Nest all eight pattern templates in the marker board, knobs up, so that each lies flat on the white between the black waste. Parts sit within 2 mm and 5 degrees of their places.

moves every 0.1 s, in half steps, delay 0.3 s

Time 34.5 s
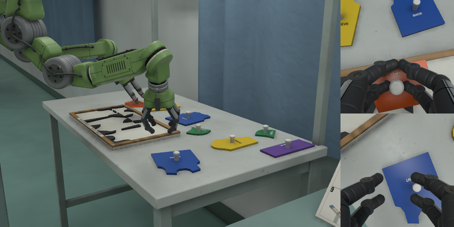C515 R491590541503593538600500492040t518472646i518528647m482528647r482472647e415544540 L462593655549586517532500405000t518508646i518495646m482484646r482515646e354536632

hold
hold
hold
hold
hold
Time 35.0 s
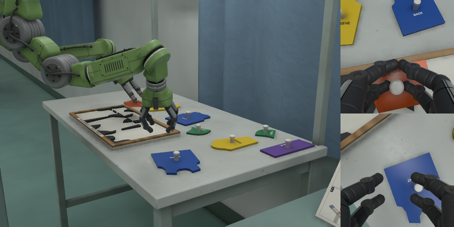C515 R489589541503593538600500492040t518472646i518528647m482528647r482472647e414544540 L461592655549586517532500405000t518508646i518495646m482484646r482515646e354536632

hold
hold
hold
hold
hold
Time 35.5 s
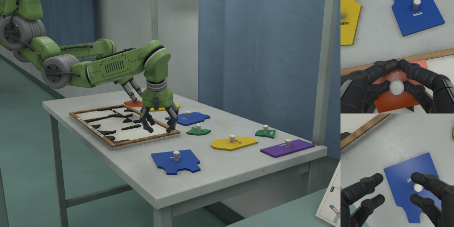C515 R489589541503593538600500492040t518472646i518528647m482528647r482472647e414544540 L461592655549586517532500405000t518508646i518495646m482484646r482515646e354536632

hold
hold
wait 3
R516508497 L501516498
R536520496 L505534498
R544528495 L505546498500498500500
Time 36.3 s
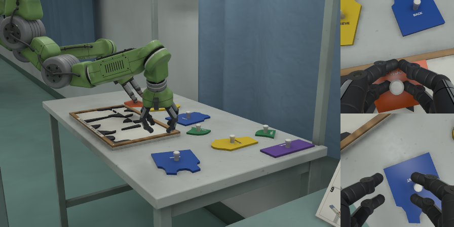C515 R489589541503593538600500492040t518472646i518528647m482528647r482472647e414544540 L461592655549586517532500405000t518508646i518495646m482484646r482515646e354536632

R540530496 L503546497
R529528496 L499540497
R518522496 L496530499
R507510498 L494516500
hold
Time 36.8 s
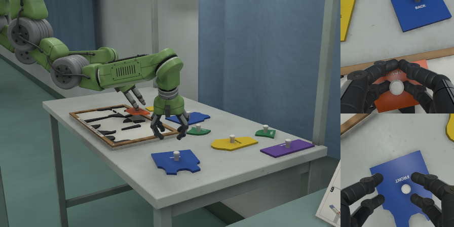C515 R498596540503593538600500492040t518472646i518528647m482528647r482472647e422544538 L463602654549586517533500406000t518508646i518495646m482484646r482515646e356538633

R497498501
L497500501
hold
hold
hold
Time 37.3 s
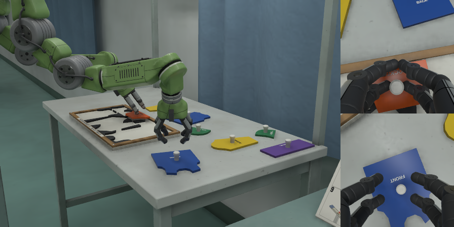C515 R500598540503593538600500492040t518472646i518528647m482528647r482472647e424544537 L462605654549586517533500406000t518508646i518495646m482484646r482515646e356539633

hold
hold
R499502502r500501500 L497498501
R504520508t500504500i500495500m500495500r500505500 L498500506
R508542512 L501502509
R508554512t500504500i500495500m500495500r500505500 L499504508500498500500
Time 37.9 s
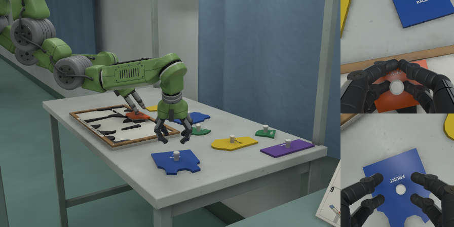C515 R501598540503593538600500492040t518472646i518528647m482528647r482472647e424544537 L462605654549586517533500406000t518508646i518495646m482484646r482515646e356539633

R504552506498502499500t500504500i500495500m500495500r500505500 L499504504
R499538502t500504500i500495500m500495500r500505500 L497506501
R496524500t500504500i500495500m500495500r500505500 L498506499
R497510501500500500500t500504500i500495500m500495500r500505500 L497508501
Rt500504500i500495500m500495500r500505500 L497510501
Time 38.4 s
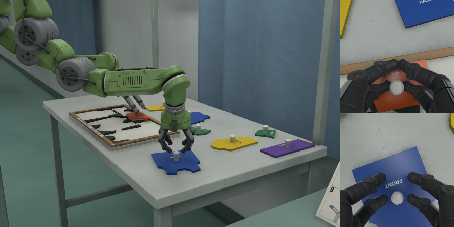C515 R503608542503593537600500491029t518477646i518522647m482522647r482478647e426546538 L463606656549586517534500406000t518508646i518495646m482484646r482515646e357540633

Rt500504500i500495500m500495500r500505500 L499510502
Rt500504500i500495500m500495500r500501500
Rt500504501i500495500m500500499 L499502502
Rt500504500i500495500m500501499r500500499
R496498500t500505500i500495500
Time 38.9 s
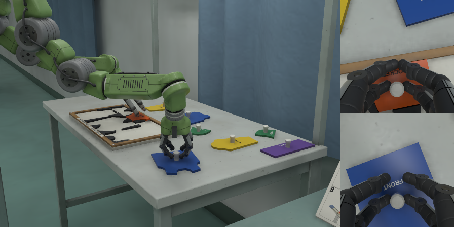C515 R503612542503593537600500491015t518484646i518515647m482516647r482484647e426546538 L462609655549586517534500406000t518508646i518495646m482484646r482515646e357540633

Rt500505500i500495500
Rt500505500i500495500
Rt500505500i500496500m500500501
Rt500502499i500497498m500497499r500503499
Rt500507496i500489494m500488496r500511496
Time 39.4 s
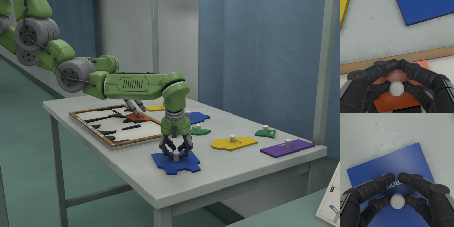C515 R502612542503593537600500491002t518491647i518508647m482517646r482483646e426547538 L463609656549586517534500406000t518508646i518495646m482484646r482515646e357540633

Rt500502498i500495497m500495498r500505498
R498496499r500504499
R498488499
R497476501
R499460502
R497448501
R498442499
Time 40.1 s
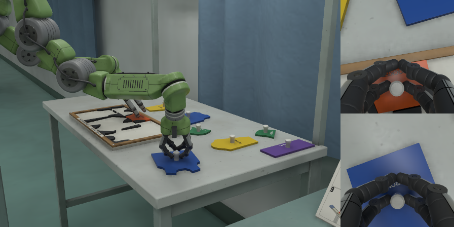C515 R502611542503593537600500491000t518493646i518505646m482516646r482484646e426546538 L463609656549586517534500406000t518508646i518495646m482484646r482515646e357540633

R498446499t500502499i500497499
R500464500
R497486501
R497496501
hold
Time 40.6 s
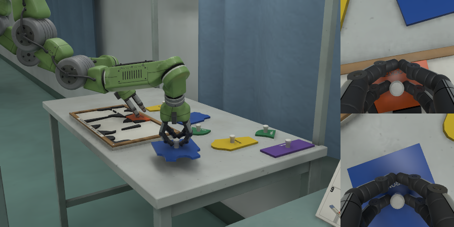C515 R503600542503593537600500491000t518493646i518505646m482516646r482484646e426544538 L463609656549586517534500406000t518508646i518495646m482484646r482515646e357540633

Ri500496498
hold
hold
hold
hold
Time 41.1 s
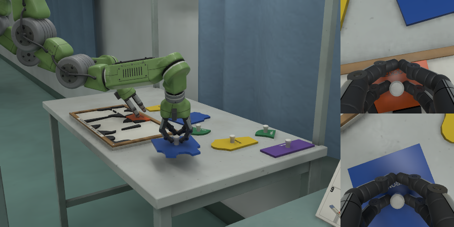C515 R503598542503593537600500491000t518493646i518506646m482516646r482484646e426543538 L463609656549586517534500406000t518508646i518495646m482484646r482515646e357540633

hold
Ri500497499
hold
hold
hold
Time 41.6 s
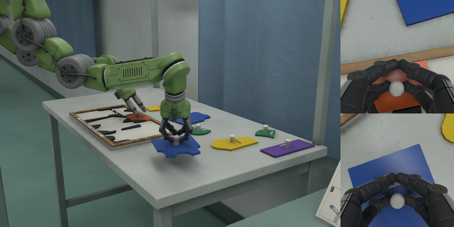C515 R503598542503593537600500491000t518492646i518505646m482516646r482484646e426543538 L463609656549586517534500406000t518508646i518495646m482484646r482515646e357540633

hold
hold
hold
hold
hold
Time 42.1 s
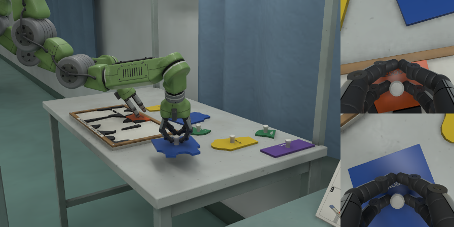C515 R503598542503593537600500491000t518492646i518506646m482516646r482484646e426543538 L463609656549586517534500406000t518508646i518495646m482484646r482515646e357540633

R508486520500514500500 Lt500499500i500503499m500503499r500497499
R517478540500530500500 Lt500506500i500494500m500498499r500502499
R525480567498544499500 Lt500516501i500483501m500491500r500509500
R523490583500552500500 L497498501t500519500i500478500m500488500r500512500
R517494600501556498500 L497496501r500511501
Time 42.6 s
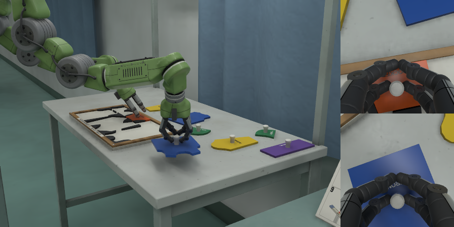C515 R503598543504593537599501488000t518492646i518506646m482516646r482484646e426543538 L463609656549586517534500406000t518508646i518495646m482484646r482515646e357540633

R506496611501556498500e466516534 L497490501t500507500i500490500
R492496621501554498500e463516536 L499472504
R480496625501552498500e464512534 L504456512r500501500
R467496624501550498500e464508529 L515442533
R457498623500546500500 L526444556500498500500
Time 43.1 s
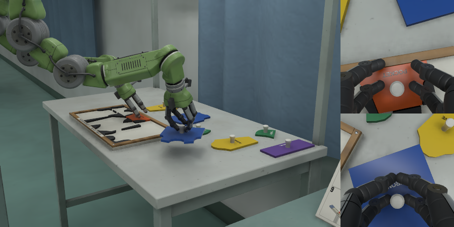C515 R509595565520593531584500446000t518492646i518506646m482516646r482484646e420545546 L463608656549586518534500406038t518527646i518473646m482472646r482527647e357540633

R446498617500542500500 L541456581500496500500
R437498609503540499500 L550474595500494500500
R414502583503538499500 L555490605500494500500
R396504551502532501500 L556498608502494501500
R383512512502526501500 L556500608502494501500
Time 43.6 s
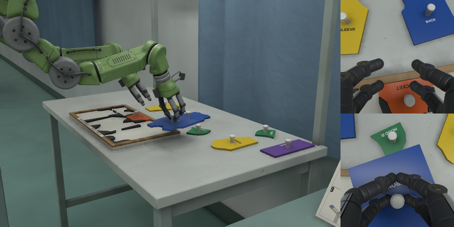C515 R501595596531593519554499416000t518492646i518506646m482516646r482484646e412547553 L468596666549586518535500406040t518528647i518472647m482472646r482528647e363537636

R383518482502522501500 L553502605
R394528463501518503500 L550504597501496498500
R416530461501514503500 L547506588501494498500
R443534469499510502500 L538508571
R466532481 L529506555
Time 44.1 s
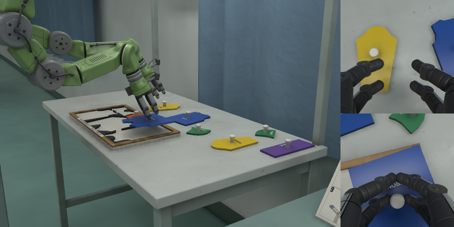C515 R476598606536592511530499405000t518492646i518506646m482516646r482484646e396548547 L483596694547586520539500408040t518528647i518472647m482472646r482528647e384531649

R484520490 L516504532
L505500510
hold
hold
hold
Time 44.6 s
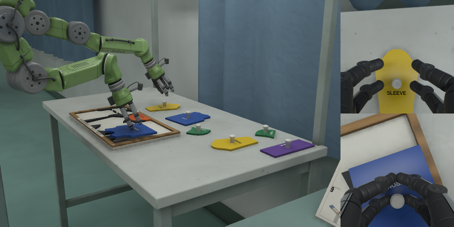C515 R463606600537593508523500403000t518492646i518506646m482516646r482484646e387548538 L492598711547586521542500409040t518528647i518472647m482472646r482528647e398522661

L499498497500498500500
hold
hold
hold
hold
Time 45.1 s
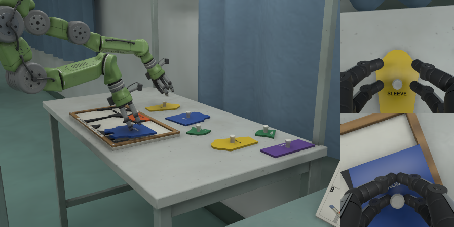C515 R462605600536593508523500403000t518492646i518506646m482516646r482484646e387548538 L492598711547586522542500409040t518528647i518472647m482472646r482528647e398522661

hold
R498498499e501490503 L496502499t500499500i500501500r500499500e505486504
R499500502e501488503 L496522499t500495500i500505500m500504500r500495500e511490506
R501502503e504496506 L497544497e509494505
R502506501 L495560496t500495500i500505500m500504500r500495500
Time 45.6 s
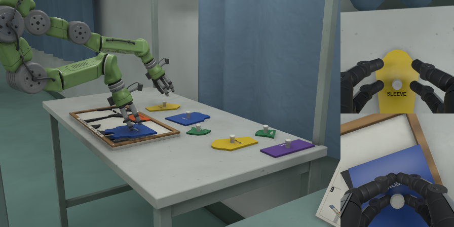C515 R462605600536593508523500403000t518492646i518506646m482516646r482484646e387548538 L492598711547586522542500409040t518528647i518472647m482472646r482528647e398522661

R500508500 L498552499t500495500i500505500m500504500r500495500
R498508499 L498536499t500495500i500505500m500504500r500495500
R497508497 L496524499t500495500i500505500m500504500r500495500
R497506497 Lt500495500i500505500m500504500r500495500
R495506496 L497500497t500495500i500505500m500504500r500495500
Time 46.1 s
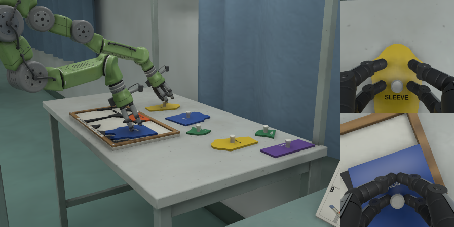C515 R463607600536593508523500403000t518492646i518506646m482516646r482484646e388547538 L492608711547586522542500409028t518522647i518478647m482476646r482522647e402521663

R496502499 Lt500495500i500505500m500504500r500495500
Lt500495500i500505500m500504501r500499500
Lt500495500i500505500m500504501
Lt500495500i500505500m500499500
Lt500495500i500505500m500499499
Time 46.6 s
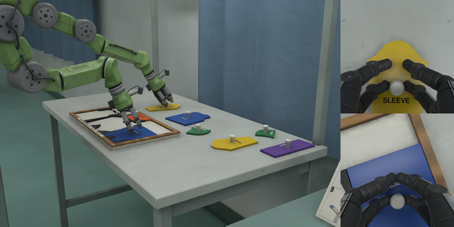C515 R463609600536593508523500403000t518492646i518506646m482516646r482484646e387547538 L492612711547586522542500409013t518514647i518485647m482482646r482516647e404521664

L496498499t500495500i500505500
Lt500498500i500503500m500501500r500498500
Lt500495498i500507497m500509498r500490497
Lt500489494i500517491m500519493r500481492
Lt500488494i500518491m500519493r500481492
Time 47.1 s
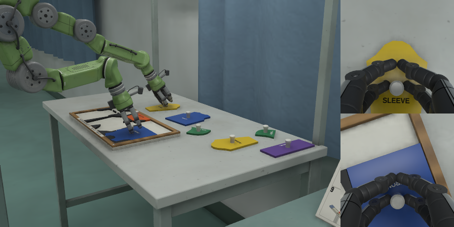C515 R463609600536593508523500403000t518492646i518506646m482516646r482484646e387547538 L492612711547586522542500409000t518506647i518492647m482482646r482516647e404521664

Lt500496498i500507497m500508497r500492497
L498494499t500499499i500504498m500505498r500495498
L498486499i500503498e493508495
L499476497r500494498e484516490
L497462497m500506498e479518488
L497450497t500498499
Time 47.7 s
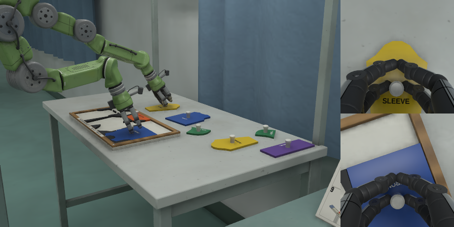C515 R463609600536593508523500403000t518492646i518506646m482516646r482484646e387547538 L492612711547586522542500409000t518506646i518493646m482484646r482514647e404521664

L496442499
L496444499
L498462499
hold
hold
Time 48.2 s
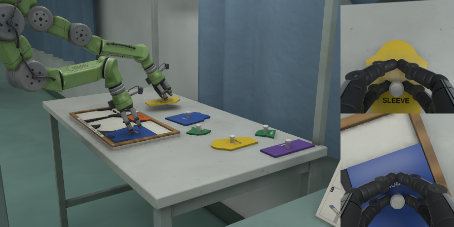C515 R463609600536593508523500403000t518492646i518506646m482516646r482484646e387546538 L492603711547586522542500409000t518506646i518493646m482484646r482514647e399525661

L498498499
hold
hold
hold
hold
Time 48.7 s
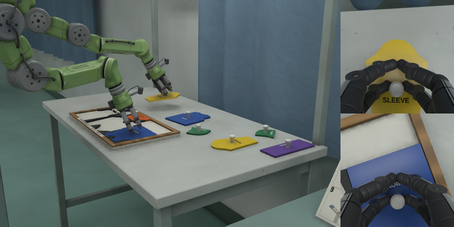C515 R463609600536593508523500403000t518492646i518506646m482516646r482484646e387546538 L492598711547586522542500409000t518506646i518493646m482484646r482514647e398524661

hold
R498496499
hold
hold
R498500499
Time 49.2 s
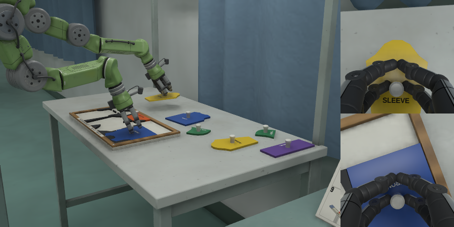C515 R463609600536593508523500403000t518492646i518506646m482516646r482484646e387546538 L492598711547586522542500409000t518506646i518493646m482484646r482514647e397524661

hold
hold
hold
hold
hold
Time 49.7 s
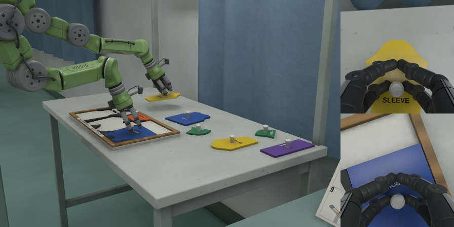C515 R463609600536593508523500403000t518492646i518506646m482516646r482484646e387546538 L492598711547586522542500409000t518506646i518493646m482484646r482514647e397524661

R499500497
hold
hold
hold
hold
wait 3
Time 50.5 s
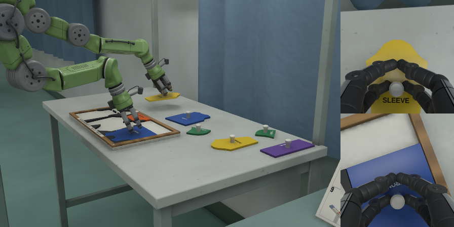C515 R463609600536593508523500403000t518492646i518506646m482516646r482484646e387546538 L492598711547586522542500409000t518506646i518493646m482484646r482514647e397524661

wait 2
Rt500500499i500499499m500498499r500503499 L480488478
Rt500492500i500508500m500503500r500497500 L459478455499498502500
Rt500483501i500519501m500510501r500490501 L436480432499496502500
R496496499t500481501i500521501m500511501r500488501 L423486420499496502500
R496494499m500509500r500490500 L415496411499496504500
R500490500i500508500m500505500 L417498412499496504500
